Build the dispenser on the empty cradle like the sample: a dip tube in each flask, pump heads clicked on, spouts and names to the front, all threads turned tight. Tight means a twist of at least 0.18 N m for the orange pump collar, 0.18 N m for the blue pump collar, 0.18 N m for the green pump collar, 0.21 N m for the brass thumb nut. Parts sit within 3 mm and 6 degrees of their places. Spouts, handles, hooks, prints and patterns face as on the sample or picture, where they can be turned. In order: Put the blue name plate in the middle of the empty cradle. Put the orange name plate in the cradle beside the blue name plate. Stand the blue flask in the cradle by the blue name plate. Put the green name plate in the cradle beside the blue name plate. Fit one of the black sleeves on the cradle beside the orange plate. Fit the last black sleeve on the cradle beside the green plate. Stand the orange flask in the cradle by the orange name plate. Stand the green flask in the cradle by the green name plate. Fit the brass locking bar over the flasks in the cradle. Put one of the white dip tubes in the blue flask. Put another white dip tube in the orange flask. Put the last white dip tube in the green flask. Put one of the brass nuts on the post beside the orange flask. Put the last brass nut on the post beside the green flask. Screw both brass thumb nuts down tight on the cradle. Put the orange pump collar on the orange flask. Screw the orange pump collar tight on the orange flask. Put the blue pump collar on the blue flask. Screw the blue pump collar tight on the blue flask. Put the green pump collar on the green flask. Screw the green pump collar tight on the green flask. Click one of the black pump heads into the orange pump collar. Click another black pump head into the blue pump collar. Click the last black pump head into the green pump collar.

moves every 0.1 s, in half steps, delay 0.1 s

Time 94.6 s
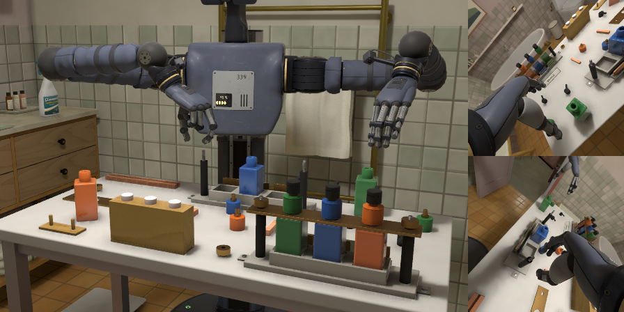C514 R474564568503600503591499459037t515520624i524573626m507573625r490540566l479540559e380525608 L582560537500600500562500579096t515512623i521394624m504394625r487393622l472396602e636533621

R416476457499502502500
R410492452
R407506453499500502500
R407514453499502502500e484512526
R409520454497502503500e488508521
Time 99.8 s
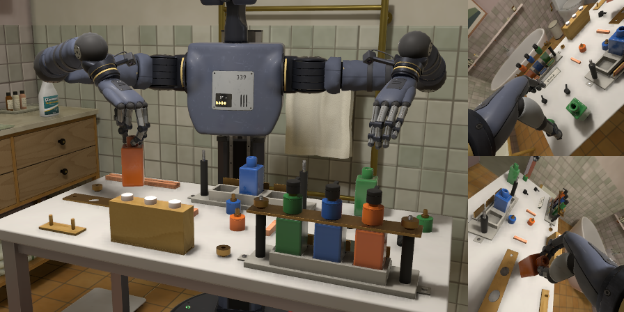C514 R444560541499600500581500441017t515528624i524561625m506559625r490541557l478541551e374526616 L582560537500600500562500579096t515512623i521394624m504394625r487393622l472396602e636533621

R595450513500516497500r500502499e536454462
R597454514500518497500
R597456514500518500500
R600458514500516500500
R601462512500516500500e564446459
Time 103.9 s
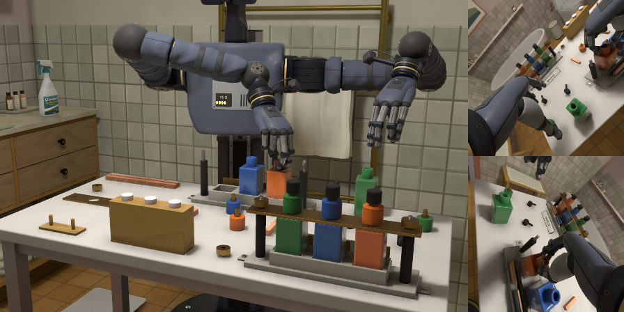C514 R525578551501600500539499408017t514527624i524561625m506559625r490543556l478542551e436510580 L582560537500600500562500579096t515512623i523394624m505394625r488445608l475432608e636533621

Lr501506471l503516462
Ll500499482
Lr501499497l500499495
Rt502511497i499494498m500495498 L499500502500502500500t500492501i500511501m500508500r500500498l500499496
Rt501500500i500499500m500499500 L497504503500506500500t500488501i500515501m500512500r500500499
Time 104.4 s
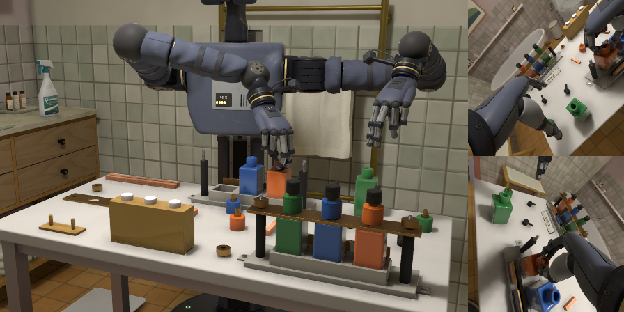C514 R525578551501600500539500408017t514527624i524561625m506559625r490543556l478542551e436510580 L582560537500600500562500578096t515512623i524395624m506394625r490460567l478461561e636533621

Rt500498500i500502500m500502500 L496510505500512500500t500488501i500514500m500512500
Rt500498500i500503500m500503500 L492518506500518500500t500488500i500511500m500512500
R500492500t500497500i500504500m500504500 L488524511500526500500t500487500i500512500m500512500
R500478500t500493500i500509500m500511500r500499502l500499501e499480507 L486530514500534500500t500487500i500513500m500512500
R494458501i500510500m500512500r500497503l500500503 L486534514500538500500t500488500i500512500m500512500
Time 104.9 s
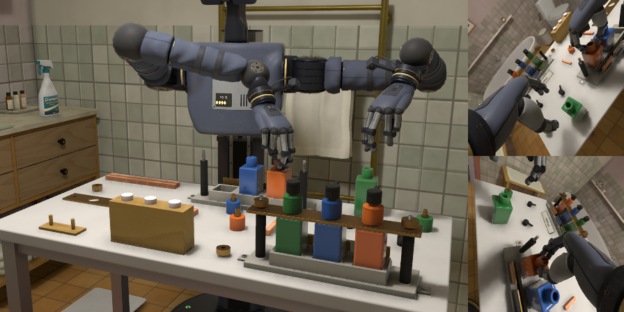C514 R525577551501600500539500408025t514524625i524565626m506563625r490543556l478542551e436509580 L580564539500600500575500567062t515492624i524417625m506414625r490460566l478461559e636533621

R487442503t501496500r500498506l500499503 L485536516500538500500t500489500i500505500m500512500
R471436504r500499504l501498506 L486532514500536500500t500496500i500504500m500505500
R444440506r500500503 L488526511500530500500t500498500m500505500
R421450508r500500502l500500503 L491520508500522500500t500502500i500501500m500501500
R407462509500502500500r500500502l500500502e413482535 L492512506500514500500t500492499i499504499m500505499r500500499
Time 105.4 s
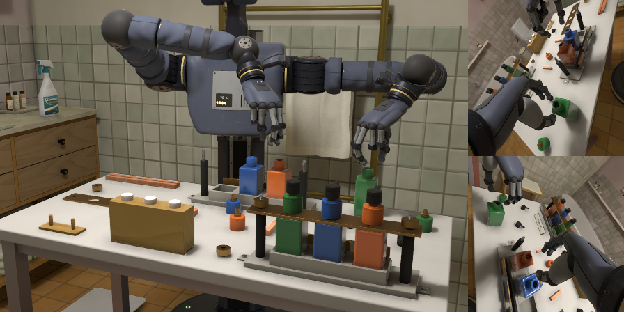C514 R516562552501600499539499408040t515519625i524574626m506574625r490540562l479539557e428502584 L577573542500600500592500539041t515482624i524427625m506426625r490460566l478461559e635534619

R400474509r500500502e407488541 L495506503500508500500t500497500i500501500m500501500r500499500
R399484510r500500502e407498545 Lt500492499i500504499m500504499r500500499
R397490509r500500502 Lt500501500i500498500m500499500r500500501
R397492509r500500502l500499501
R397496509
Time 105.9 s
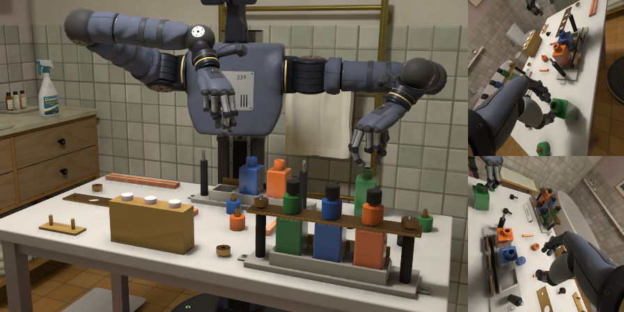C514 R489556554501600499538499408040t515519625i524574626m506574625r490540565l478540559e403500596 L576574543500600500594500535033t515477624i523429625m506429625r490460566l478461559e635535618

R397500509500502503500e421520562
R397504509e424522567
R397504509e428528573
R397506509e432534577
R397508509e441538579
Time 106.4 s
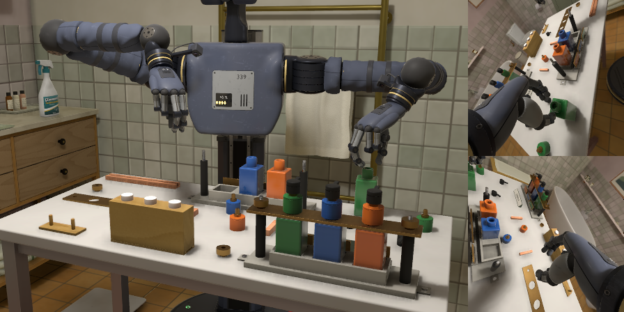C514 R461556557500600499537499407040t515519625i524574626m506574625r490540566l478539560e380507614 L576574543500600500594500535036t515479624i523427625m506428625r490460566l478461559e635534618

R400510509e450538578
R403510509502502501500
R417508507
R442508504
R467504502
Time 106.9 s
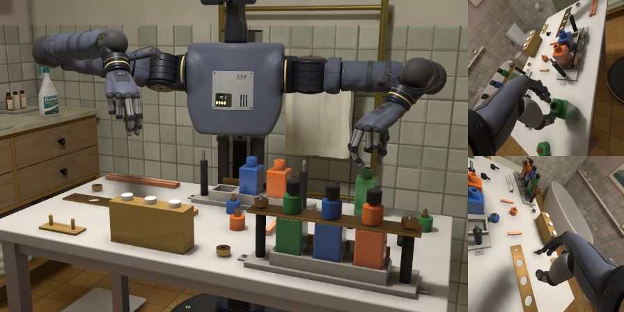C514 R436559559500600500537500407040t515519625i524574626m506574625r490540566l478539560e367518634 L576574543500600500594500535036t515479624i523427625m506428625r490460566l478461559e635535618

hold
hold
hold
hold
L500506503
